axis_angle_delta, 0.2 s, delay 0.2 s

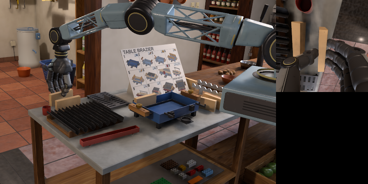R 1006 80 74, 4 -1 -100, 99 -14 5, 15, tips 0 -20 175, 30 18 177, 0 18 178, -30 18 177. Base. Camera -73 1109 599, 49 -80 -33, -84 -54 5

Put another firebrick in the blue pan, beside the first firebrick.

position: -2.9 -2.0 7.3; rotation: -0.06 -0.54 -0.84 1.5; gripper: 0.0; thumb: 0.0 1.9 -0.8; index: 0.0 -0.9 -0.3; middle: 0.0 -0.9 -0.3; ring: 0.0 -1.0 -0.3
